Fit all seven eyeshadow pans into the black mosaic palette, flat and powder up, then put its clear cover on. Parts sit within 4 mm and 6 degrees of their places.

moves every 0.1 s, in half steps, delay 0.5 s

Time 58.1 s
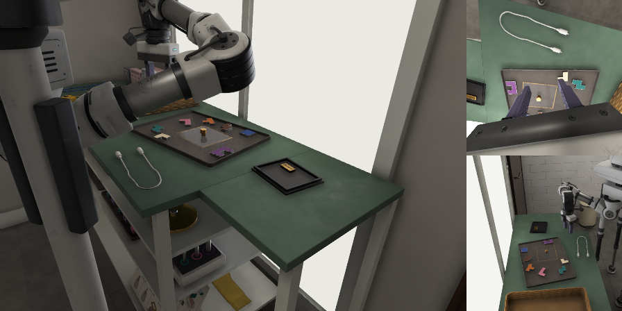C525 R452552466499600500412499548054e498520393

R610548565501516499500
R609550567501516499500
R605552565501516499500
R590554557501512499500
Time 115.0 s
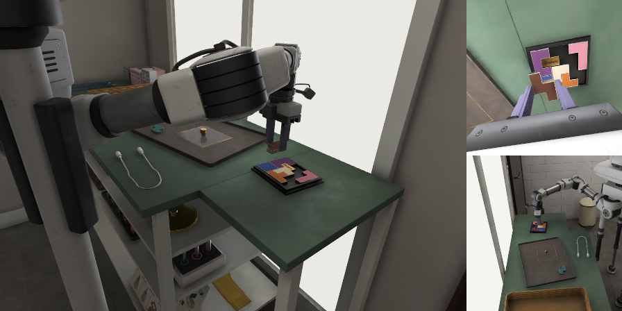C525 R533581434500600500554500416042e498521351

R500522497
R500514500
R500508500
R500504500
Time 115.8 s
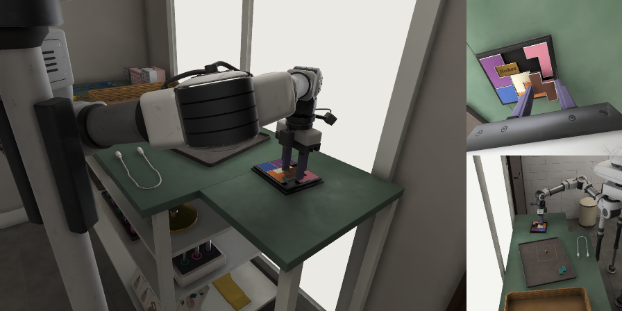C525 R541591416500600500550500413042e495526338

hold
hold
R501506501499502501500
R501510501
hold
R500502500
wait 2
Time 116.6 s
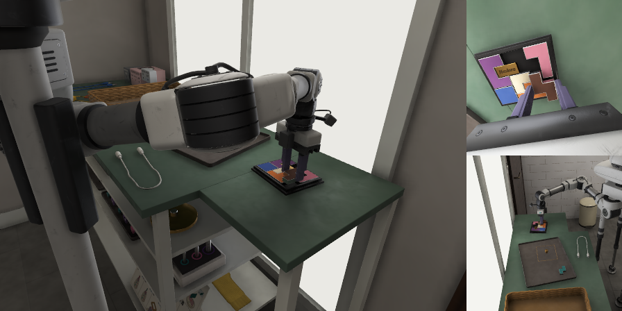C525 R541591416500600500550500413042e495526338

R500504500
R500508500
R500510500
R500508500
hold
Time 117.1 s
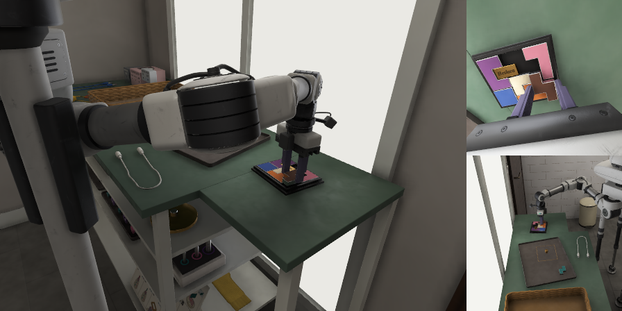C525 R541593417499600500549500413042e496527339

hold
hold
hold
hold
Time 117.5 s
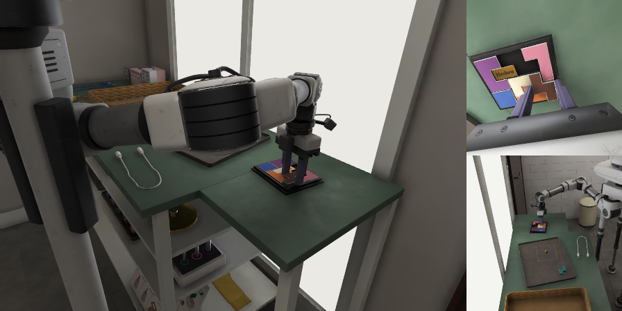C525 R541594417499600500549500413042e496528339

hold
R499500499500500500510
R497500500500500500506
hold
R500500500
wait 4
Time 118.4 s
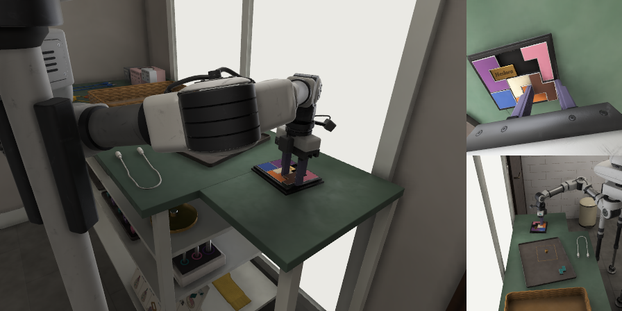C525 R540594416499600500549500413044e496528339

hold
hold
hold
hold
R500482500
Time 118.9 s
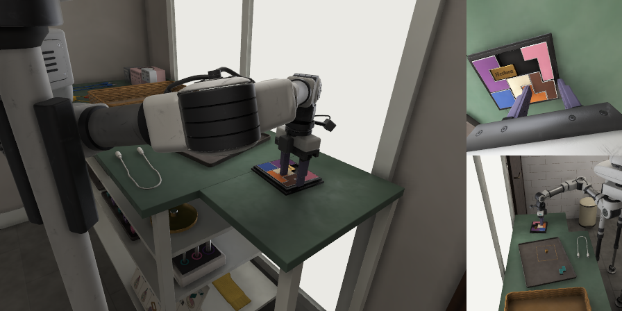C525 R541594416499600500549500413052e496528339

R496464504
R479446516499496499500
R459440532499488499484
R432450554500476500500
R414466569500464500500
R402484578501454501500
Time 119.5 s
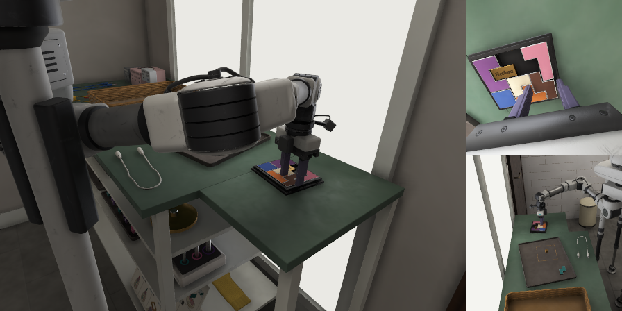C525 R541593416499600500549500413048e496527339

R398494579501448501500
R397498580501444501500
R398500582500444500500
R398500582500444500500
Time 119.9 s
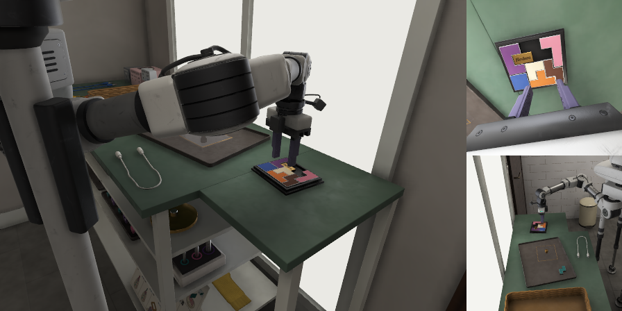C525 R530582425500600499559499419048e495520343

R399500580500446500500
R398500579501446501500
R399500580501446501500
R397500580501444501500
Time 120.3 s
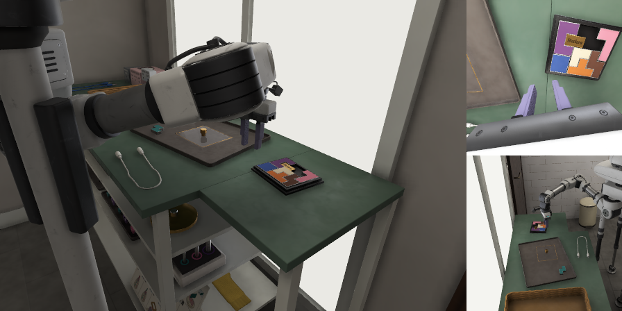C525 R509580441500600500585500447032e498519354

R398500582500444500500
R399500580500446500500
R399500580501446501500
R398500579501446501500
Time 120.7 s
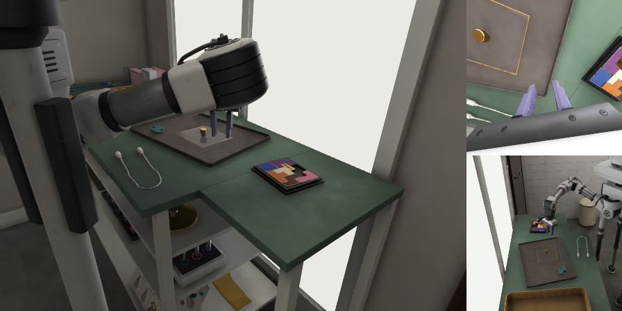C525 R489580458500600500599500483032e500520371

R398502579500446500500
R401508579500448500500
R407516576501454501500
R421528562501466501500
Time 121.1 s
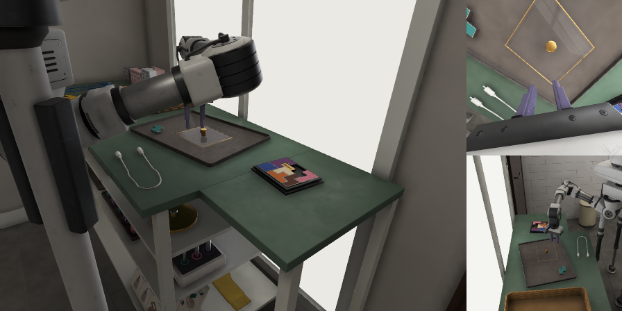C525 R468580475501600500598499522032e498521393

R436538549501478501500
R460544531500490500500
R482540516500496500500
R496532504
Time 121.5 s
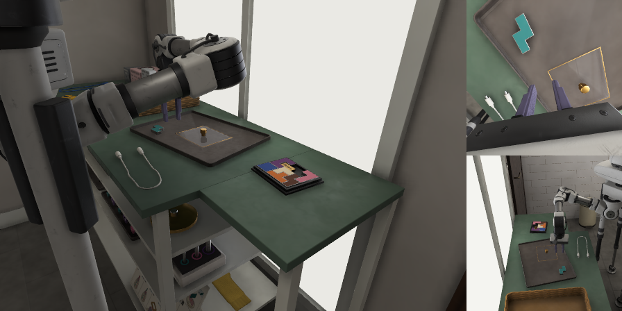C525 R447581491500600500582500557032e490524415

R499522501
R500514500
R500508500
R501504499
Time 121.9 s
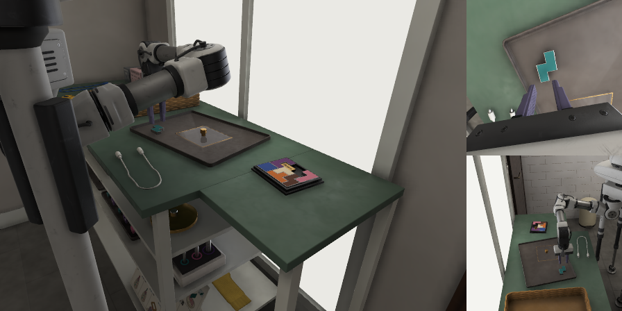C525 R436588500500600500574500568032e486527425

hold
hold
hold
R504510499
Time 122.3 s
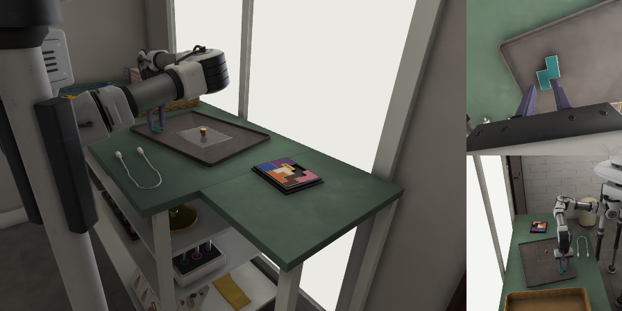C525 R435593501500600500573500568032e485530426

R507516496500502500484
R506514497
hold
hold
R500500500
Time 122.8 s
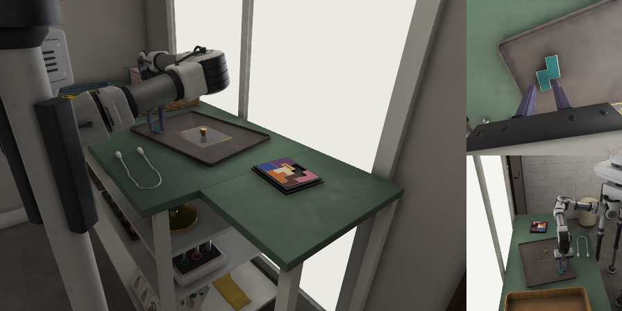C525 R435594500500600500573500568032e486530426

hold
R500500500500500500494
hold
hold
